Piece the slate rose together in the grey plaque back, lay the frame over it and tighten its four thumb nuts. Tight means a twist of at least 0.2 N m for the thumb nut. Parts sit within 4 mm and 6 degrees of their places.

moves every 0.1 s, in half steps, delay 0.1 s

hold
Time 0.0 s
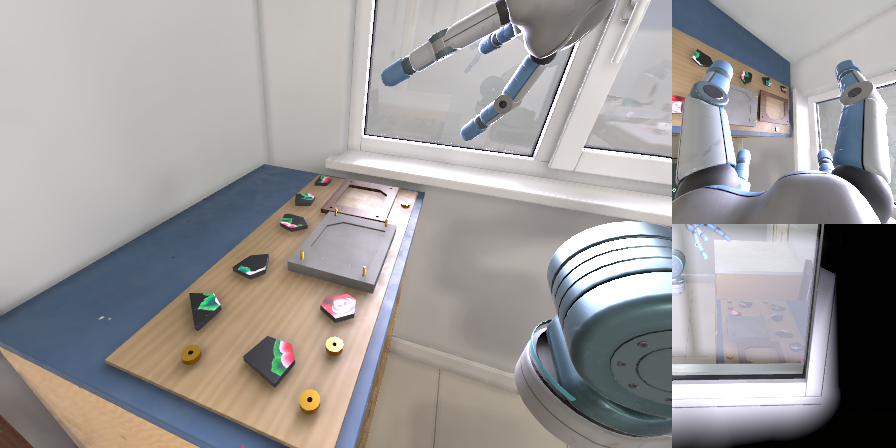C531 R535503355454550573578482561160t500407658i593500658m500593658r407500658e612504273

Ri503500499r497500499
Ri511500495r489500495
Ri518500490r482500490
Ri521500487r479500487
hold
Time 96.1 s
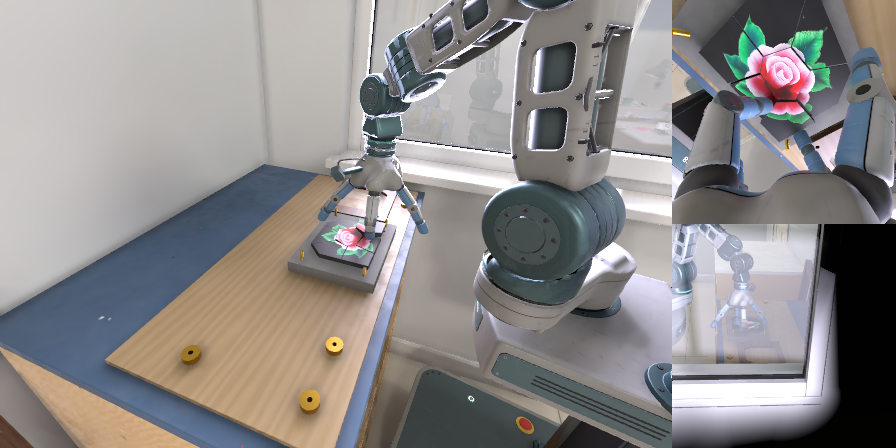C531 R523584392500600500520500598049t500466657i609500650m500534658r390500649e556479342

Rt500496500m500504500
R499490503501500502500t500497500i501500499r499500499
R498478505503500503500i505500497r495500497
R498458514512500508500i510500493r491500493
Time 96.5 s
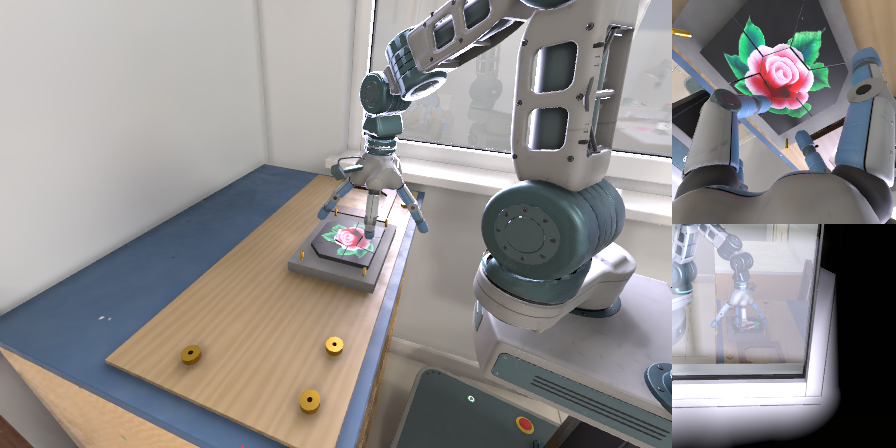C531 R523582393499600501520499598056t500463657i611500649m500538658r389500648e557479341

R495442527523500512500i511500492r490500492
R493430538534500517500i509500493r492500494
R489430544540500521500i506500495r494500495
R491446537535500519500
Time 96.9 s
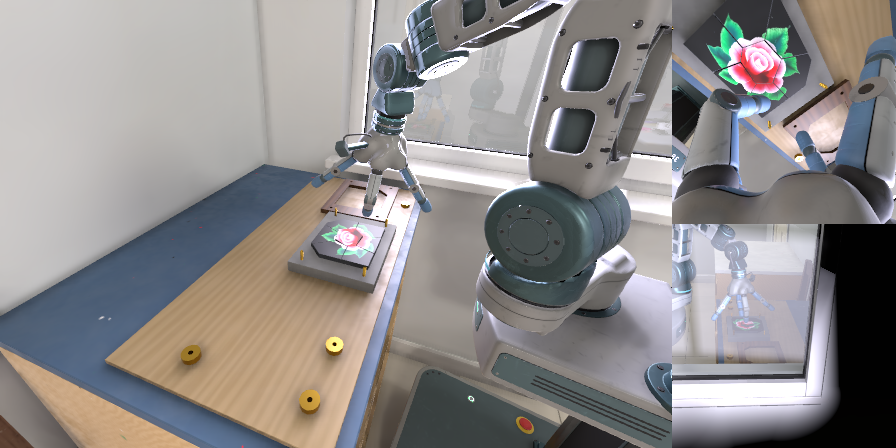C531 R521570400489598519521483596057t500463657i621500641m500538658r379500641e562478333

R494464525525500513500i502500498m500499500
R498482514
Rr499500499
hold
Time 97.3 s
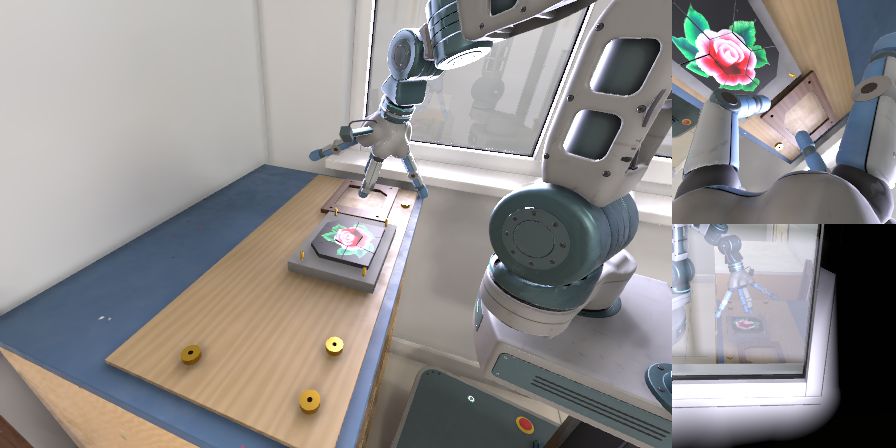C531 R520563405482592534523471593056t500463657i624500639m500538658r377500639e567477325

hold
Rm500501500
Rt500492502i496500503m500508502r504500503
Rt500475505i487500510m500526505r513500510
Rt500460503i477500515m500539503r523500515
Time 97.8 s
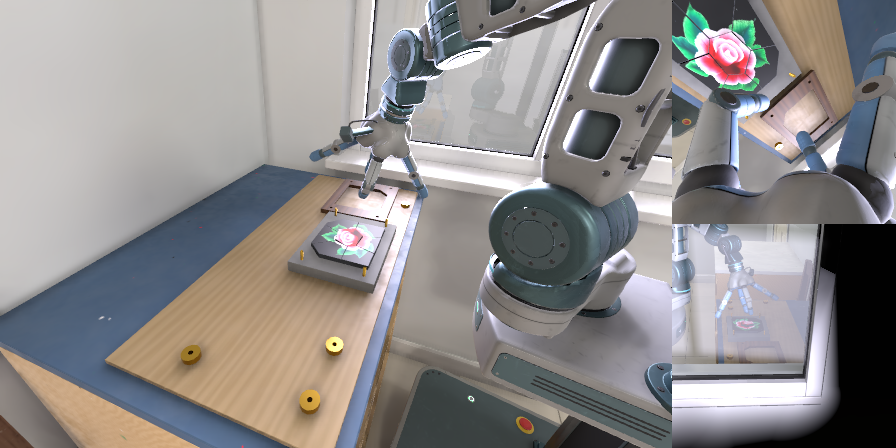C531 R520563405482592534523471593075t500452660i619500642m500546660r381500642e567477325

Rt500455497i475500515m500546497r525500515
Rm500534495
Rt500485496i490500505r510500505
hold
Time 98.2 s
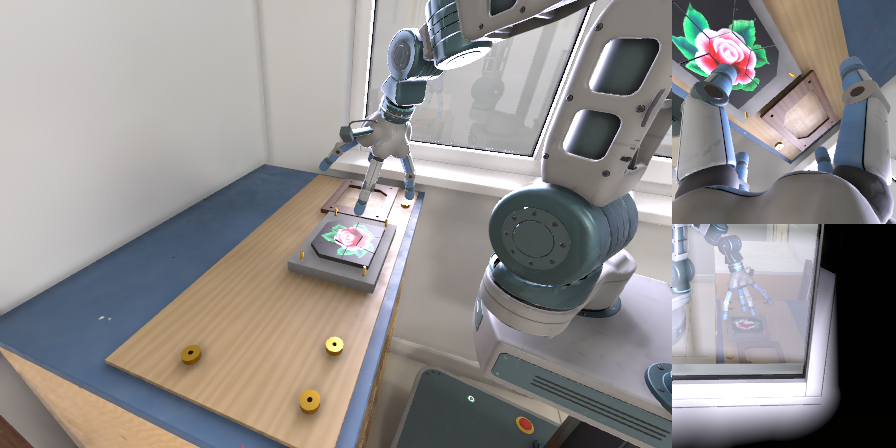C531 R520563405482592534523471593160t500408658i595500657m500591658r405500657e567477325

Rm500502499
R499500503501502502500t500506500i493500500m500495499r507500500
R502502519504510505500t500512500i487500500m500488500r512500500
R505506540507522510500t500512500m500488500r512500500
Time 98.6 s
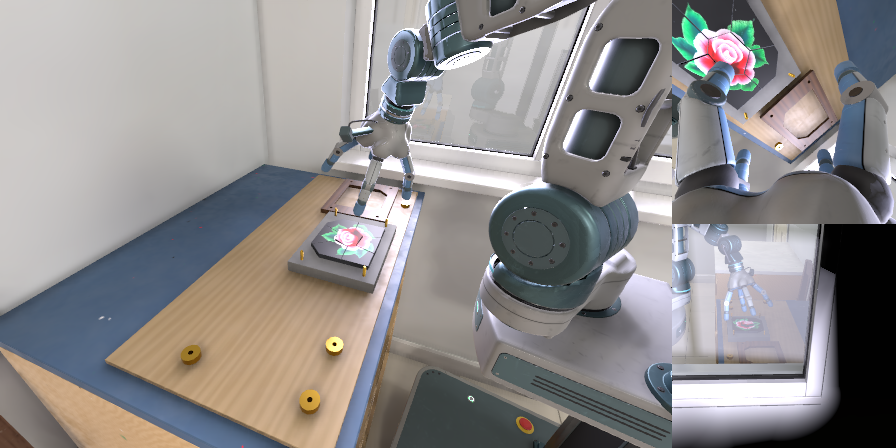C531 R520563405482592534524470592160t500411658i590500658m500590658r410500658e567477325

R506510572507540521500t500511500i489500500m500489500r511500500
R507514598506556528500t500512500i489500500m500489500r511500500
R508526609491564524500t500511500i489500500m500489500r511500500
R507538607469564514500t500511500i489500500m500489500r511500500e446520628
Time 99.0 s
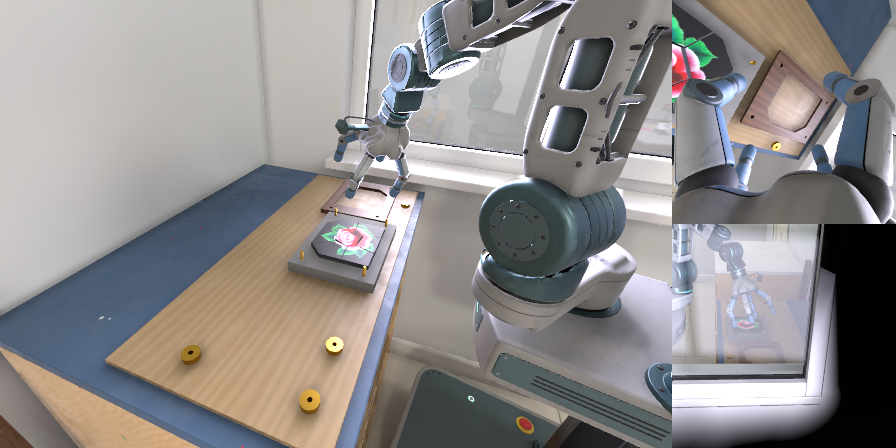C531 R522567424482589542561476575125t500429658i574500658m500573658r426500658e560478338

R504550601448562502500t500510500i489500500m500489500r511500500e438536664
R503558589435556492500t500504500i490500500m500490500r510500500e439552686
R503560565445542490500t500504500i496500500m500496500r504500500
R503558545463528491500t500500499i500500499m500501500r499500500
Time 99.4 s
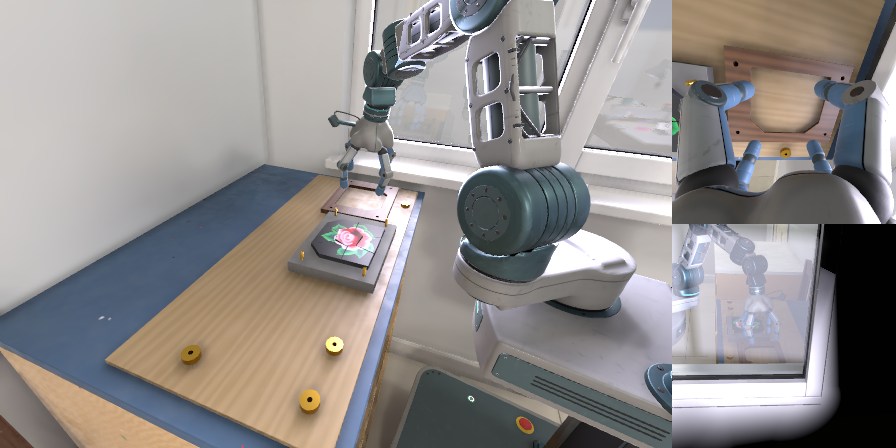C531 R523579442497600508587499549106t500438658i563500658m500562658r437500658e548487374

R503542521482516495500t500506500i492500500m500493500r507500500
R501528506t500501500i497500500m500498500r503500500
R500512500t500507500i491500500m500491499r509500499
Rt500499500i502500500m500501500r499500500
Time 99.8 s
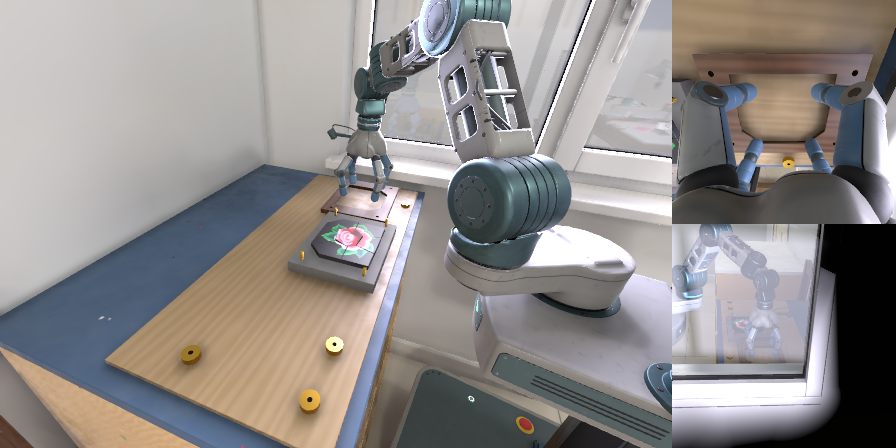C531 R523586444500600500590500543098t500442657i558500658m500559658r442500658e546491382

R500500500t500498500m500502500r498500500
Ri504500500
hold
R500504500
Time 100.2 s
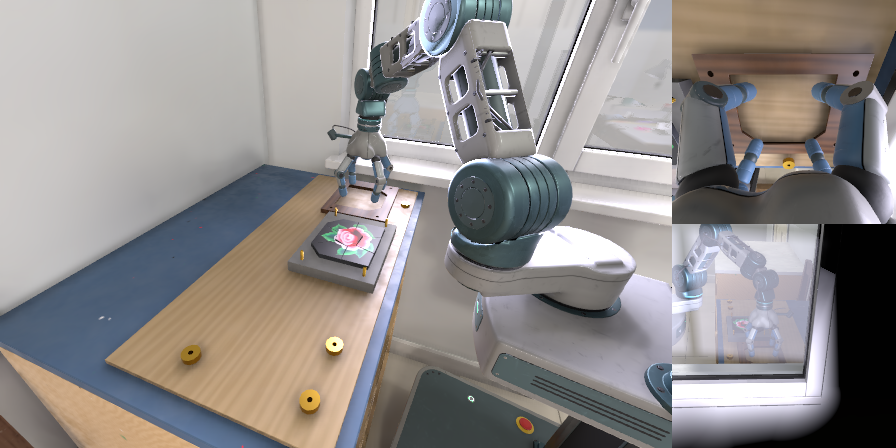C531 R523586444500600500590500543101t500440657i560500658m500560658r440500658e546491382

R500508500
R500512500
R500512500500498500500
R500510500
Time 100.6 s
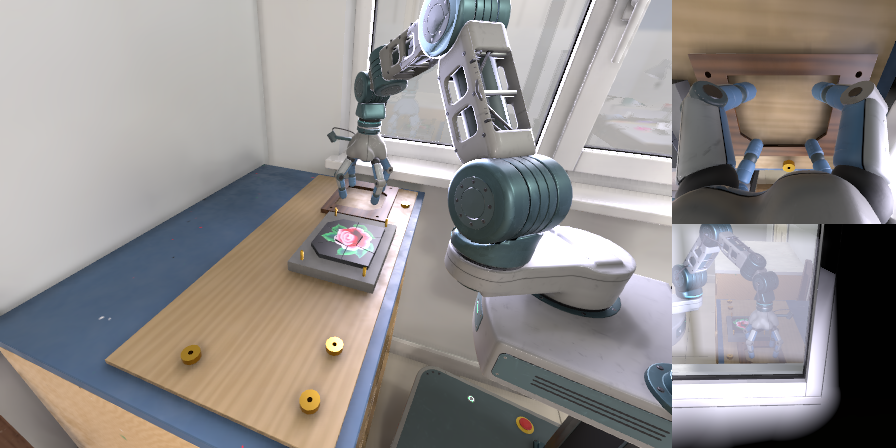C531 R523588444500600500590500544101t500440657i560500658m500560658r440500658e546492383

R500510500
R500512500
R500512500
R500512500
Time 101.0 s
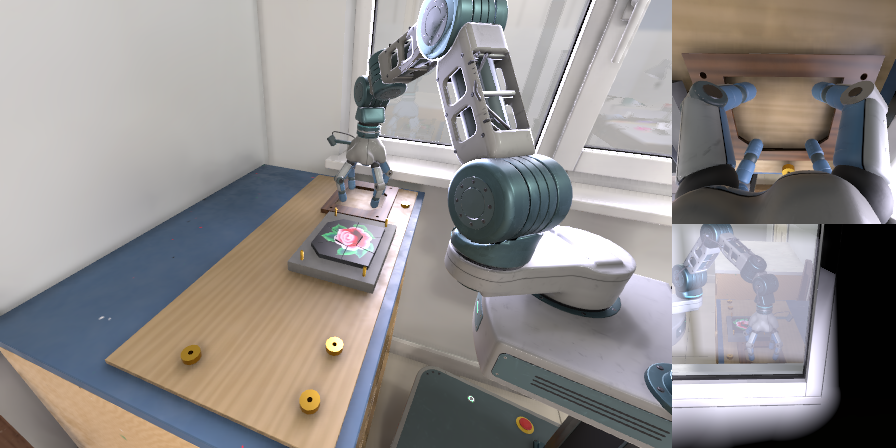C531 R523590444500600500590500544101t500440657i560500658m500560658r440500658e545493384

R500510500
R500506500
hold
hold
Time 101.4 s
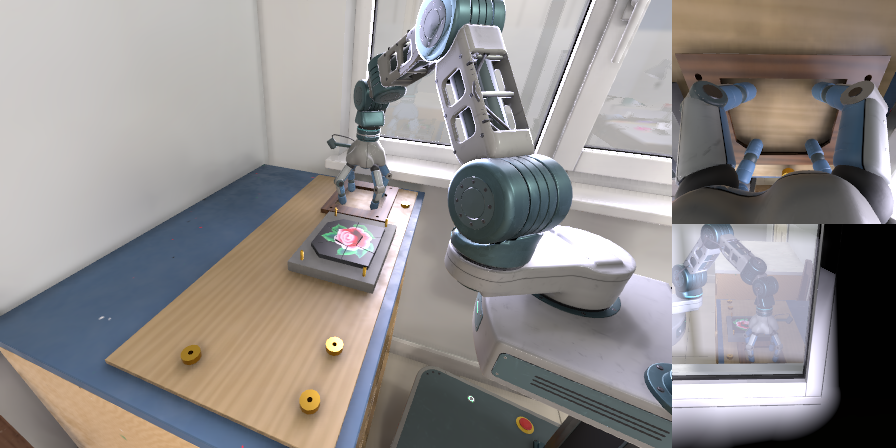C531 R523592444500600500590500544101t500440657i560500658m500560658r440500658e545493384

Rt500494500i506500500m500506500r494500500
R499500498499502498500t500490500i510500500m500510500r490500500
hold
R500500500i505500500
hold
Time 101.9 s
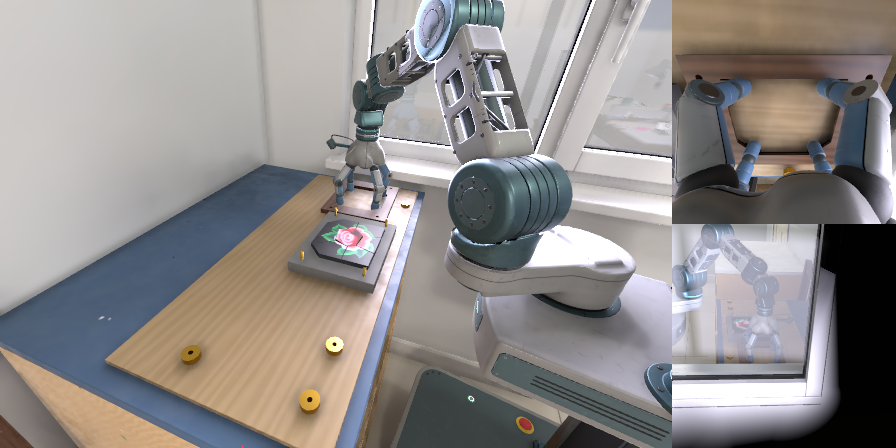C531 R523592444501600500590500543115t500432658i568500658m500566658r434500658e545493384

Rt500497500i503500500m500505500r495500500
Rm500506499r494500499
R502498499t500496500i504500500m500507499r493500499
R502490499m500508499r492500499
R500476500i504500499m500509499
R498454501t500495499i505500499r491500499
R499438498500496500500m500510499r490500499
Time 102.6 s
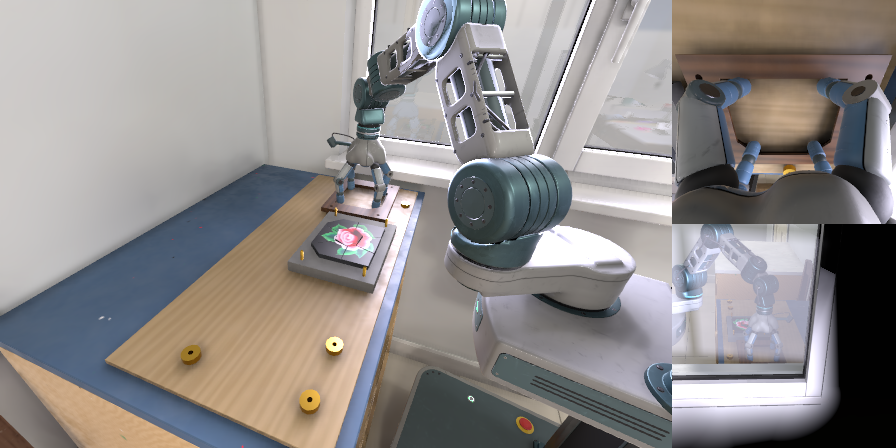C531 R523588444501600500590500543115t500432658i568500658m500566658r434500658e546491383

R497438488500480500500i506500499m500511498
R495450474500462500500t500494499m500512498r489500498
R489468457500436500500m500513498r488500498
R487480442500416500500i507500499r487500498
